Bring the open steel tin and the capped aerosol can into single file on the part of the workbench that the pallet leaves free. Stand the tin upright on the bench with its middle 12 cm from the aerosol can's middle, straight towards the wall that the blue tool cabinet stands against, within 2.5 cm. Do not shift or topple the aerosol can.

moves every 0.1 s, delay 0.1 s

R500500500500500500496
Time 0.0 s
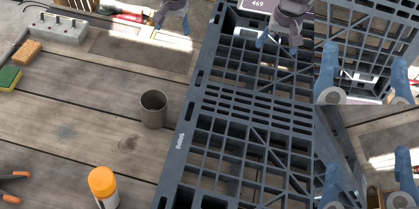C554 R514668442500600500404500528072e561579466 L580653407500600500404500528072e637587424

R497504496500501500500
R493510491500503500487
R487519481500506500500
R480529472500508500485
R474537464500510500500
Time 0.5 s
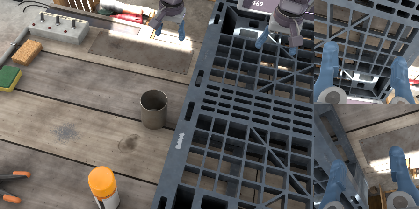C554 R510674436500600501406500534055e554581460 L580653408500600500404500528072e637587424

R471542459499510500489
R470543458499511501500
R470542459499511501500
R474537464499510501500
R479529472499508501500
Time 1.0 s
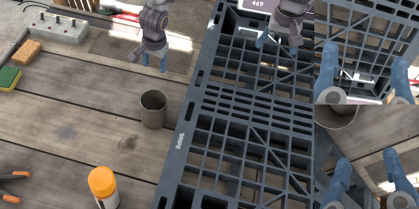C554 R498691419501600501412500548044e535593444 L580653407500600500404500528072e637587424

R487519482499506501500
hold
hold
R499501499
hold
hold
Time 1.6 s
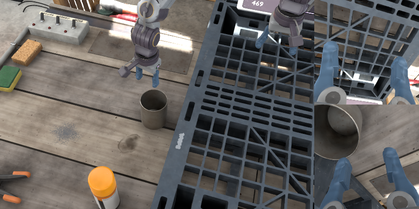C554 R494696415500600500415500552044e531598441 L580653407500600500404500528072e637587424

R498503495
R495507490
R492516483
R490523479500500500488
R492529482
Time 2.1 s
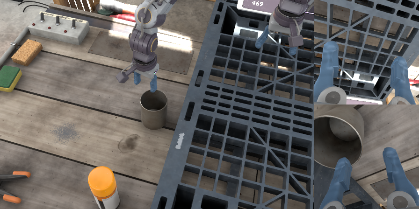C554 R492700410500600501415500552044e528603439 L580653407500600500404500528072e637587424

R495530488499500500480
R498527495
R499521499
hold
R500505500
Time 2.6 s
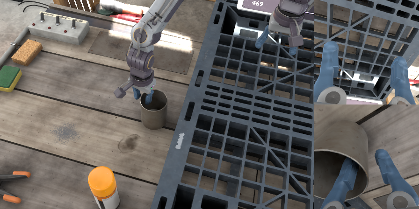C554 R491711407500600500415500552024e524611435 L580653407500600500404500528072e637587424

R500501500
R500501500500500500476
hold
R500500500
hold
hold
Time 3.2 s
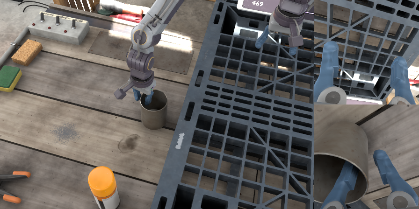C554 R491711407500600500415500552016e524611435 L580653407500600500404500528072e637587424

hold
hold
hold
R500498500
R500490500
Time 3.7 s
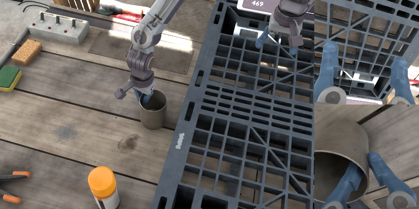C554 R491711407500600500415500552002e524611435 L580653407500600500404500528072e637587424

R500481500
R500474500
R500473500
R500480500
hold
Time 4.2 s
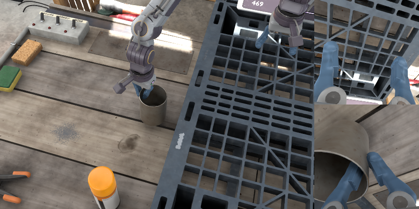C554 R491703407500600500415500552002e526605438 L580653407500600500404500528072e637587424

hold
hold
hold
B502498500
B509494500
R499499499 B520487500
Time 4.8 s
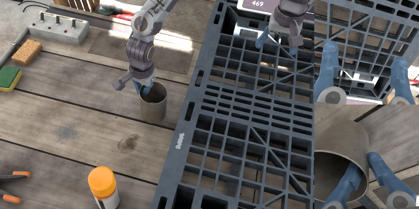C554 R491701407500600500415500552002e525605437 L580653407500600500404500528072e636587423

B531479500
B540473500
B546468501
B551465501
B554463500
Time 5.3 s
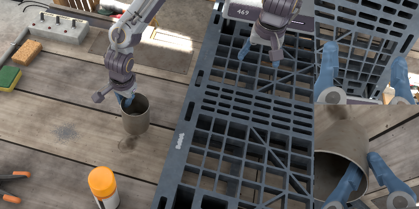C554 R473701392500600500415500552001e506605421 L562653393500600500404500528072e617587407

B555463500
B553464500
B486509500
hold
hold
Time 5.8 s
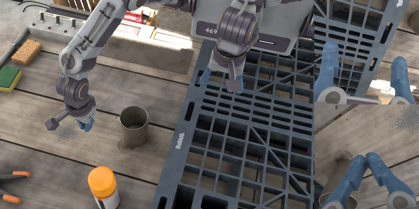C554 R453697376498600498415499552000e497604414 L544651378498600499404499528072e608587400

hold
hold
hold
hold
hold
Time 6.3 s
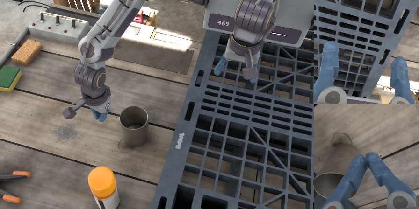C554 R464702385501600500415500552000e498605415 L552653385500600500404500528072e609587400

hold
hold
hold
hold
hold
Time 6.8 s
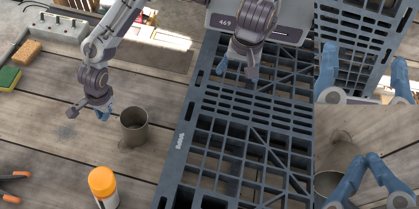C554 R462701384500600500415500552000e498605415 L551653384500600500404500528072e609587400

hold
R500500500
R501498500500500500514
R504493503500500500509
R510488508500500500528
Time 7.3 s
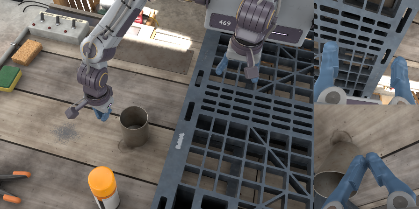C554 R462701384500600500415500552001e498604415 L551653384500600500404500528072e609587400

R519484515
R528484521500500500535
R535489526
R536496527
R530501523
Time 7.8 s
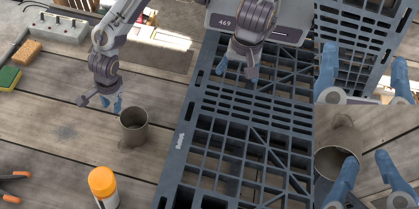C554 R472695391500600499415500552032e508595419 L551653384500600500404500528072e609587400

R522503516
R512502509
hold
hold
hold
